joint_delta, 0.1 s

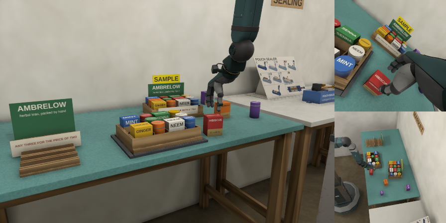R joints 101 73 99 -29 5, -27 -531 113, 5 -2 -100, -27 -96 1, 51, tips 15 13 125, 21 80 125, 4 80 125. Torso joints 917. Base. Camera 607 128 322, -52 -82 -25, -84 54 0

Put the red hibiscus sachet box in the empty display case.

R503500499501499500t500500500i500500500m500500500 B530499468
